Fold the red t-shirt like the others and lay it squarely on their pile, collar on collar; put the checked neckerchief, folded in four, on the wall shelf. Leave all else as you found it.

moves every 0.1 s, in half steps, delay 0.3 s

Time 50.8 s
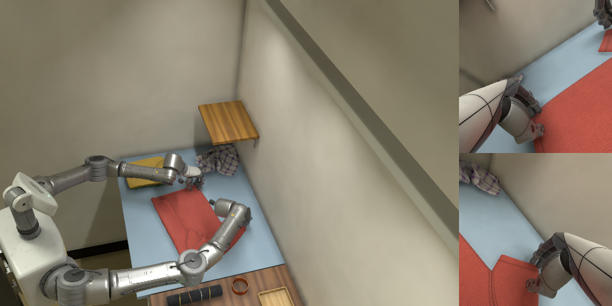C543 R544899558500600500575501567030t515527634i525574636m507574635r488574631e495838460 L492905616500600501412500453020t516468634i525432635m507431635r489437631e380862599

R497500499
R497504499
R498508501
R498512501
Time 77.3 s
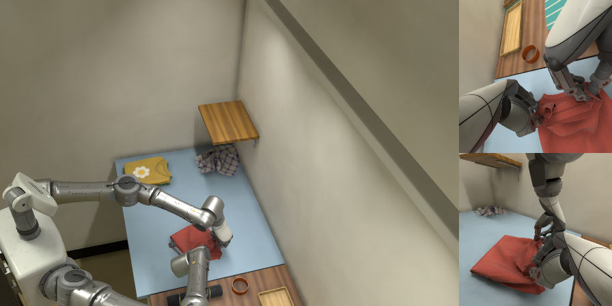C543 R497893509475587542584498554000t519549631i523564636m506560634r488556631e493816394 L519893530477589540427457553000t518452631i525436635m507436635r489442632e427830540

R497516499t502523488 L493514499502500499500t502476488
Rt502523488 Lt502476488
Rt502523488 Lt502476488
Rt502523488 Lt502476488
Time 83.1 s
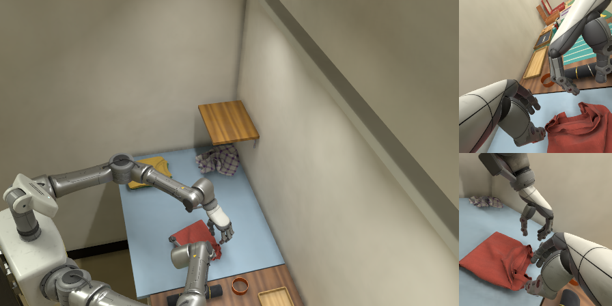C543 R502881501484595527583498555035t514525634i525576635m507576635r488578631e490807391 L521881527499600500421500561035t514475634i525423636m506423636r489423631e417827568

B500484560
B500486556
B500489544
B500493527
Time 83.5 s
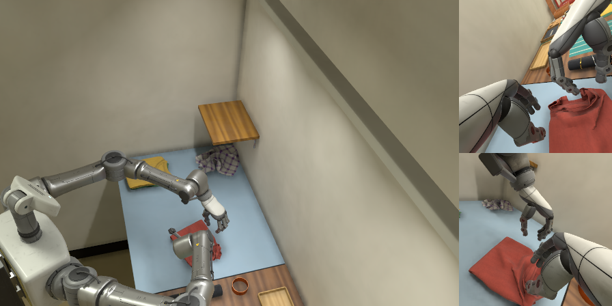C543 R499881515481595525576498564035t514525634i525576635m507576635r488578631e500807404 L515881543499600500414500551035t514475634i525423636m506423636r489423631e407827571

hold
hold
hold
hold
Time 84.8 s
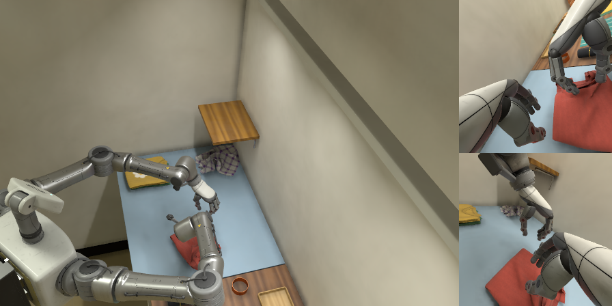C543 R494878531478595522567498574035t514525634i525576635m507576635r488578631e509805420 L506878560499600500408500540036t514475634i525423636m506423636r489423631e395825574

R497452499e502458504 L496450500e506458493
R498454501e502458504 L496454500e506460493
R496456502e502460505 L497458499e506462493
R496460500e502460505 L497462499e506464493
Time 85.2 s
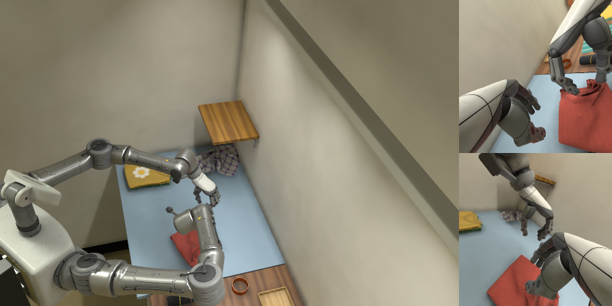C543 R494865531478595522567498574035t514525634i525576635m507576635r488578631e509793420 L506865560500600500408500540036t514475634i525423636m506423636r489423631e395812574

R497470499e503466507 L496470500e506468493
Re502482505 L496484500
R497496499
hold
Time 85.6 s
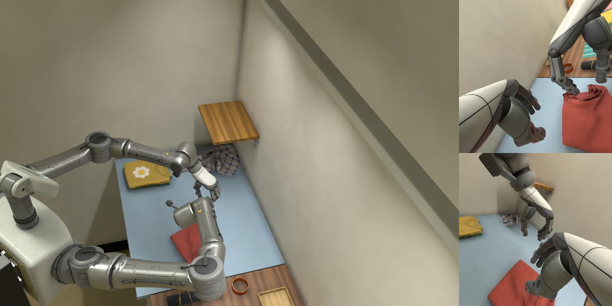C543 R494857531478595522567498574035t514525634i525576635m507576635r488578631e509784420 L506857560500600500408500540036t514475634i525423636m506423636r489423631e395804574

hold
L495494498
L493494499
L485498507500494500500
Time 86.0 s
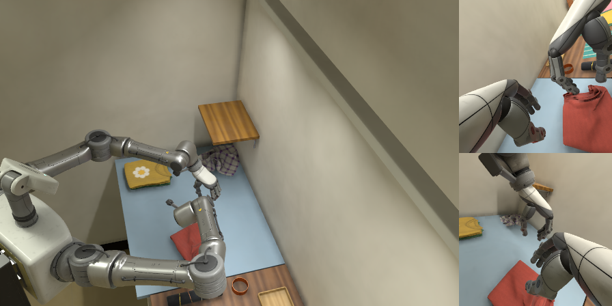C543 R494857531478595522567498574035t514525634i525576635m507576635r488578631e509783420 L506857560499600500408500540036t514475634i525423636m506423636r489423631e396804574

L474500516500490500500t500501500
L465500524500486500500
L459502527499484498500r500499500
L458502528499480498500m500499500
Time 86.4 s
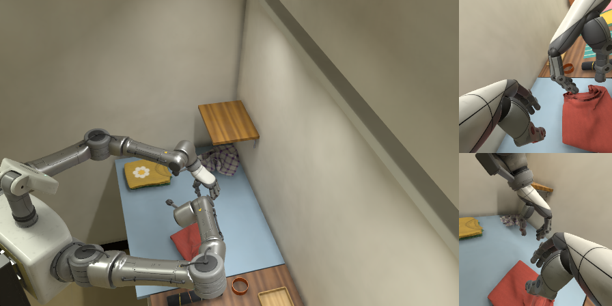C543 R494857531478595522567498574035t514525634i525576635m507576635r488578631e509783420 L503857562499600500407499536036t514475634i525423636m506423636r489423631e393803577

L456504529500480500500i500499500
L453504528500478500500t500501500e457494532
L451504527500476500500e455490531
L450504525500476500500r500499500
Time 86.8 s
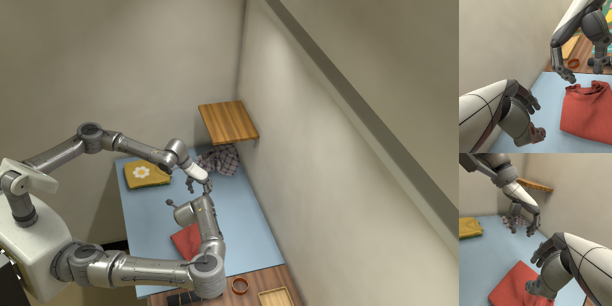C543 R494857531478595522567498574035t514525634i525576635m507576635r488578631e509783420 L496858567500600500403500525036t514476634i525423636m506423636r489422631e385803584

L450506525500476500500m500499500
L452506519498474501500t500501500i500499500
L453508512498474501500
L455510503500472500500
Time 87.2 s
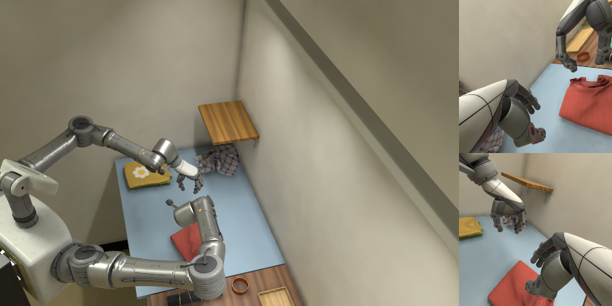C543 R494857531478595522567498574035t514525634i525576635m507576635r488578631e509784420 L485860574501600500400501505038t514476634i525422636m506422636r489421631e372801592

L457510497500470500500
L456510494501470502500
L457512493501470502500
R496498500 L459510492500468500500
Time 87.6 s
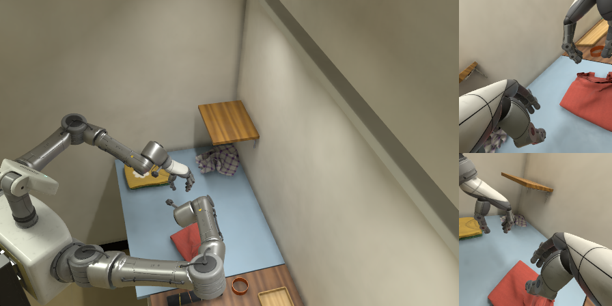C543 R494857531478595522567498574035t514525634i525576635m507576635r488578631e509784420 L477861575501600500401501486039t514477634i525421636m506421636r489421631e366803596

L459512492500468500500
L461512491498470501500
L464514492499470503500e500506500
L466514493501472502500
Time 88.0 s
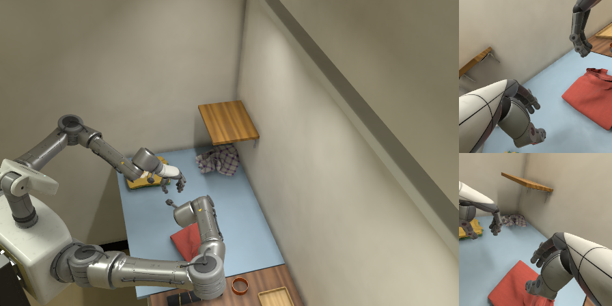C543 R494857531478595522567498574035t514525634i525576635m507576635r488578631e509784420 L469864574501600500407501463040t514477634i525421636m506421636r489421631e361806598

L466512493501472502500
L468512492500474500500
L470512492500476500500
L473512493501478502500
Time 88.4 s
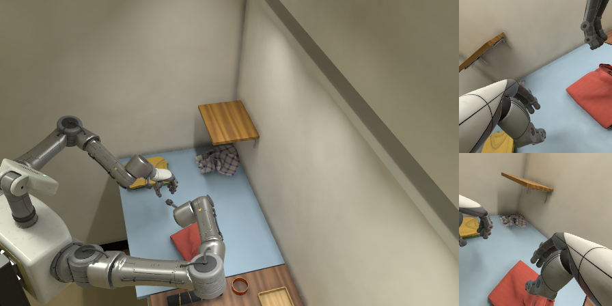C543 R494857531478595522567498574035t514525634i525576635m507576635r488578631e509784420 L460868572501600500419501442040t514477634i525421636m506421636r489421631e359809598

L475510494501480502500
L478508495501482502500
L480508496500484500500
L488504497500490500500
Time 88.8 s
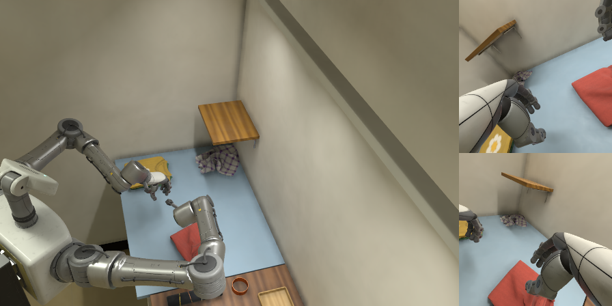C543 R493857531478595522567498574035t514525634i525576635m507576635r488578631e509784420 L455870571501600500430501429040t514477634i525421636m506421636r489421631e359812598

hold
hold
hold
hold
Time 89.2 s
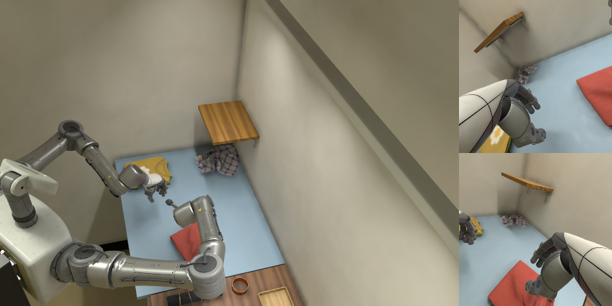C543 R493857531478595522567498574035t514525634i525576635m507576635r488578631e509784420 L453871570501600500436501423040t514477634i525421636m506421636r489421631e359814598

hold
L496500500
hold
hold
L496498500
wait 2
